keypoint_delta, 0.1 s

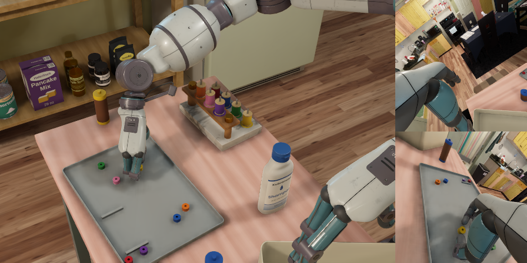R -142 1000 927, 0 100 0, -12 0 -99, 15, tips 24 33 133, 26 83 136, 8 54 93. L 203 556 395, 0 100 0, 88 0 47, 119, tips 22 14 152, 30 -130 154, 6 -130 154. Base. Camera 1886, 1 68 73, 100 -2 0

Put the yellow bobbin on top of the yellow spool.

R501503501499499504498499495t500500501i500500500m500500500 L501499500 B500500500
